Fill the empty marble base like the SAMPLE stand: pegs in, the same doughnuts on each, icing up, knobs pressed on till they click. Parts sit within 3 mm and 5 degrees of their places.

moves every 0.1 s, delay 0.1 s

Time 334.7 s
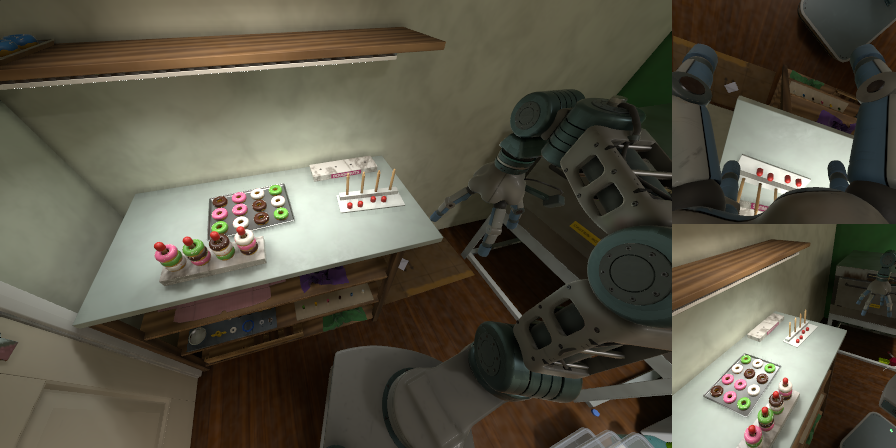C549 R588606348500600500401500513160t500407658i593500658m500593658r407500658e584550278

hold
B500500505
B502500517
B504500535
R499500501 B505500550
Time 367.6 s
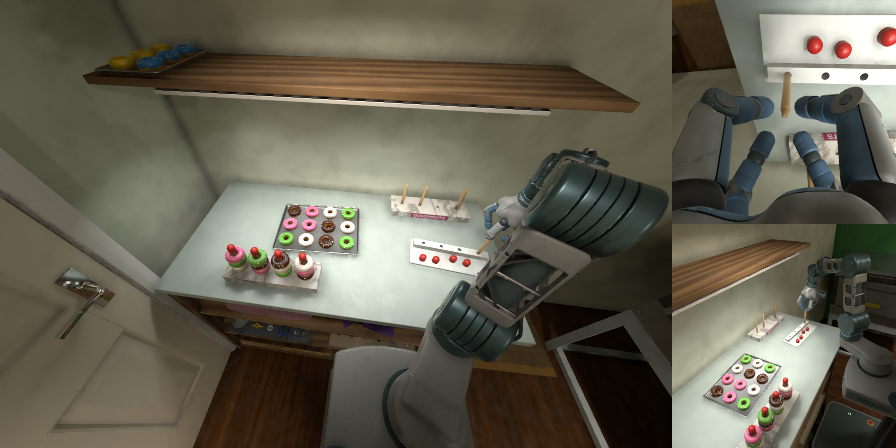C549 R630641367509598517447490584034t500474658i527500657m500527657r473500657e580552304

R500531500t500505500i496500500m500495500r505500500
R500522499t500505500i496500500m500495500r505500500
R499511499t500506500i496500500m500495500r505500500
Rt500506500i496500500m500495500r505500500
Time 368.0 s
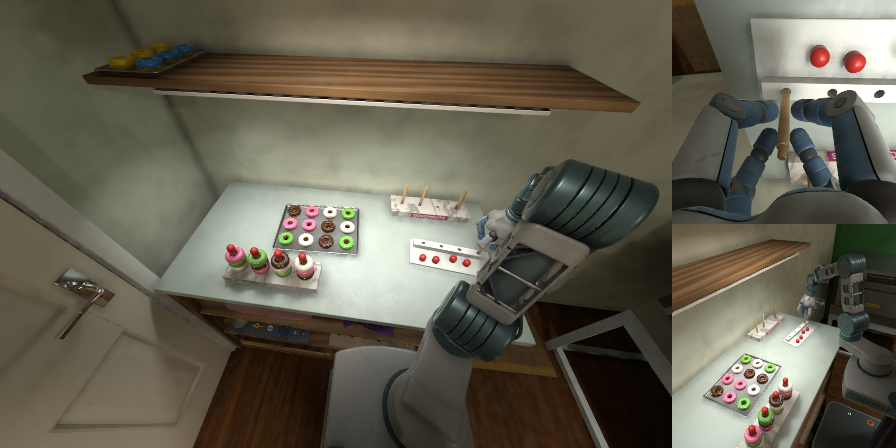C549 R630654367509598517447490584022t500480658i523500657m500521657r479500657e584553308

Rt500506500i496500500m500495500r505500500
Rt500506500i496500500m500495500r505500500
Rt500506500i496500500m500495500r505500500
Rt500501499i496500500m500500499r501500500
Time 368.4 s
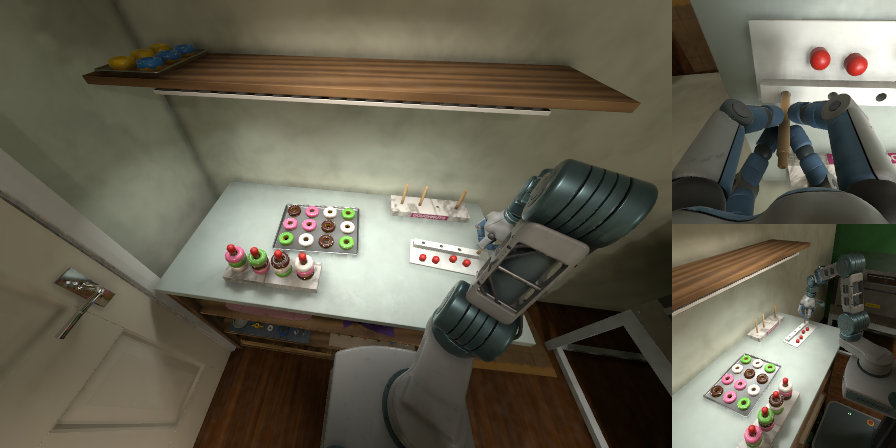C549 R630654367509598517447490584010t500487658i518500657m500516658r484500658e584554308

Ri495500500m500500499
Ri495500500r500500499
R500498500i495500500
R500488500t500503499i497500498m500495498r506500498
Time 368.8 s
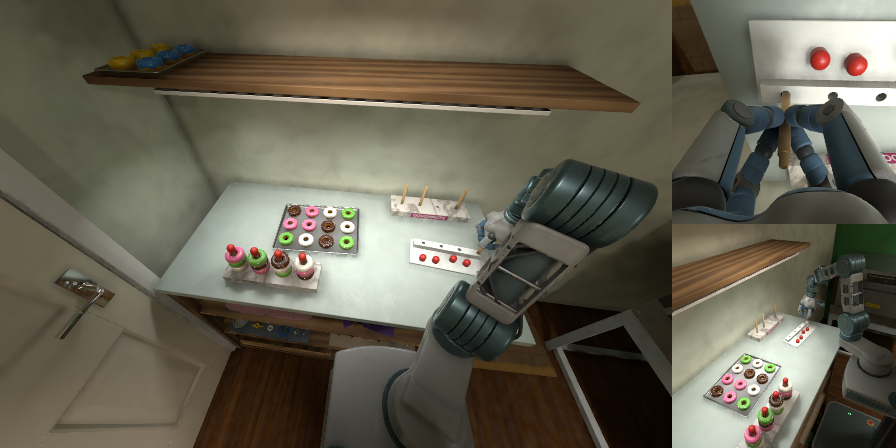C549 R630654367509598517447490584010t500487658i514500657m500517658r485500658e584554308

R501477501t500507497i492500495m500489495r512500494
R500471502t500510495i487500492m500484492r517500491
R498472507i486500492
R493481521500499501500i489500493m500487493r514500492
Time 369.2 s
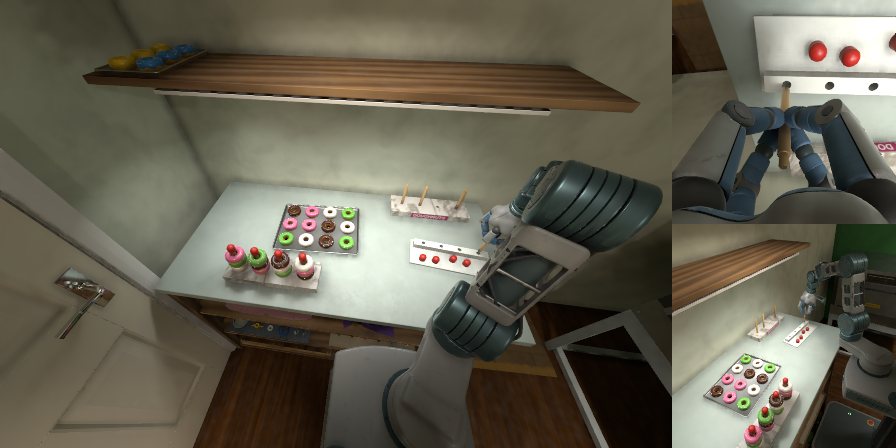C549 R630646367509598517447490584007t500489657i512500657m500515657r486500657e582552305

R489490536500498501500i487500492m500486492r516500491
R486494547500498500500t500505497i492500496m500490495r511500495
R484494552500498500500
R483494552500497500500
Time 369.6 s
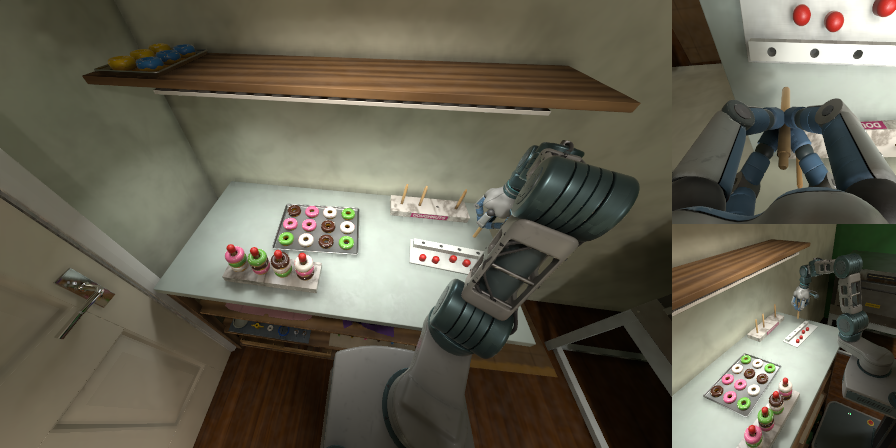C549 R625640380508598517446490583007t500489657i512500656m500515657r486500657e581554312

R483494552t500506497i491500495m499489495r512500494
R483494552501498500500t500507497i489500494m499488494r514500493
R482493552501497500500t500506497i491500495m499489495r512500494
R483493552501497499500t500507497i489500494m499488494r514500493
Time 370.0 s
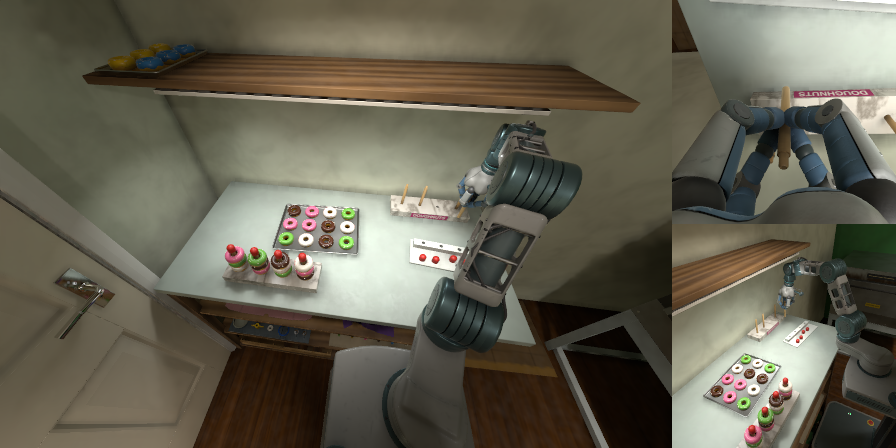C549 R618637403507598517443490582007t500489657i512500657m500515657r486500657e582562328

R485494550501498499500t500508496i488500493m499486493r515500492
R487498541501498500500i487500492m499485492r516500491
R492502528i487500493m499485492
R497508514m499485492
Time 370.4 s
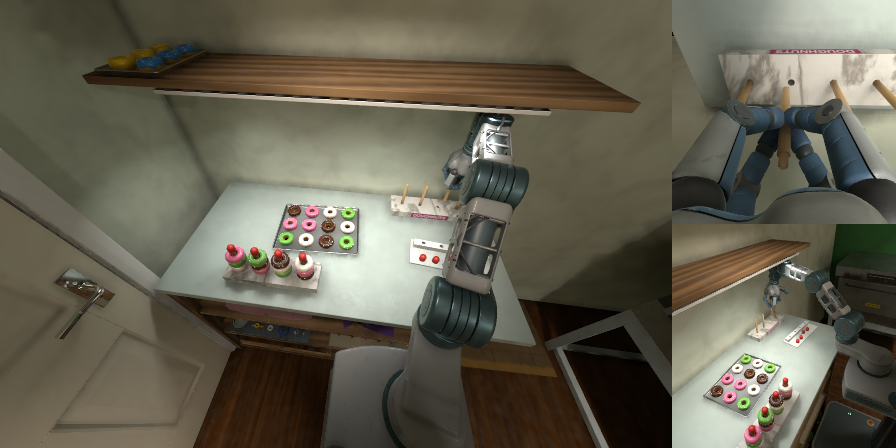C549 R611636423506598517440490579007t500489657i512500656m500515657r486500657e581577344

R499512505t500507497i490500495m499488494r513500493
R500509501t500506497i491500495m499489494r512500494
Ri492500495m499490495r511500494
R501499500m499490495
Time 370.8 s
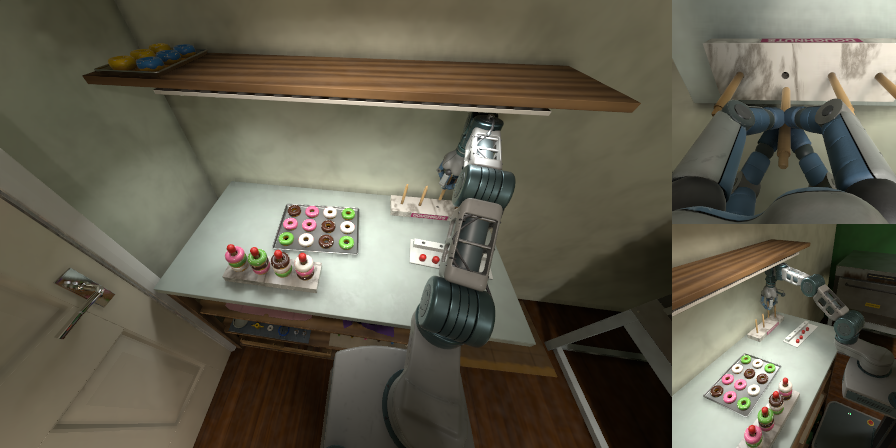C549 R610640427506598517440490579007t500489657i512500657m500515657r486500657e581581348

Rm499490495
hold
Ri492500496m499490495
R500504498m499490495
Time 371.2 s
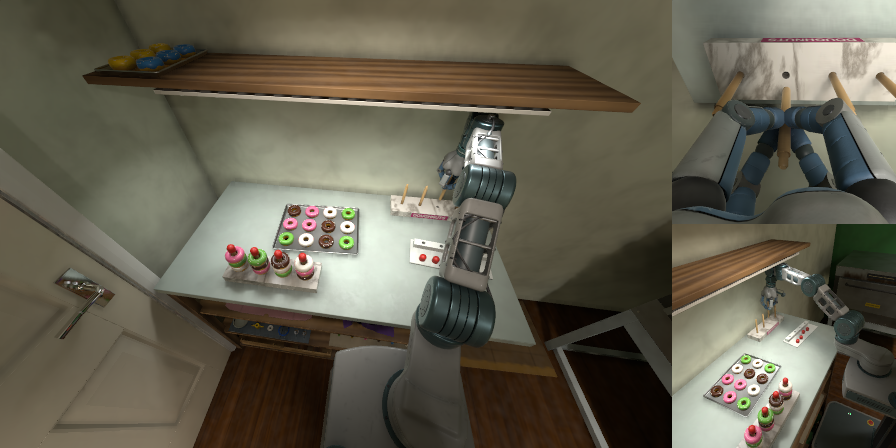C549 R610640427506598518440490579007t500489657i512500656m500515657r486500657e581580348

R501511496m499490495
R501515495m499490495
R501514496m499489495
R500512498m499489495
